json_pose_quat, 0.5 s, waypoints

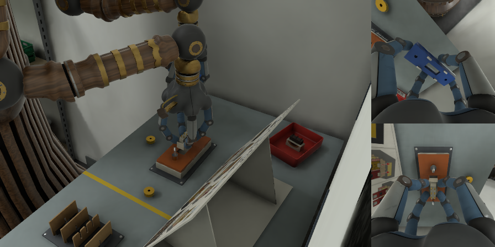R 426 -259 876, 0 -1 -100, -1 100 -1, 32, tips 0 -27 178, 26 1 178, 1 25 178, -26 -1 178. L 479 -30 911, 0 1 -100, -71 71 1, 43, tips 0 31 179, 78 0 179, 0 -31 179, -77 1 179. Base. Camera 246 -990 1485, 19 78 -60, 97 -22 2
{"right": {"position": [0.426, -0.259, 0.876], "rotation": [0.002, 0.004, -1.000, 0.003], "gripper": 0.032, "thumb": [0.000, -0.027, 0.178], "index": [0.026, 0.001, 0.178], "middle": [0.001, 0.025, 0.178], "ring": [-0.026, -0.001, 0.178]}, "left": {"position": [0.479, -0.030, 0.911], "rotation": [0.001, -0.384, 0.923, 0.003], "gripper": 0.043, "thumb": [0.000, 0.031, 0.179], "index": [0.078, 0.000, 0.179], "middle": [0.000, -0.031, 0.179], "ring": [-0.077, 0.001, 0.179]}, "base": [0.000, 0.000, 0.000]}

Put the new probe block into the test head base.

{"right": {"position": [0.425, -0.259, 0.870], "rotation": [0.000, 0.004, -1.000, -0.002], "gripper": 0.018, "thumb": [0.000, -0.018, 0.174], "index": [0.013, -0.008, 0.172], "middle": [-0.006, 0.014, 0.173], "ring": [-0.014, 0.006, 0.172]}, "left": {"position": [0.479, -0.030, 0.912], "gripper": 0.028, "thumb": [0.001, 0.021, 0.175], "index": [0.062, 0.002, 0.178], "middle": [0.000, -0.018, 0.173], "ring": [-0.062, 0.002, 0.178]}}
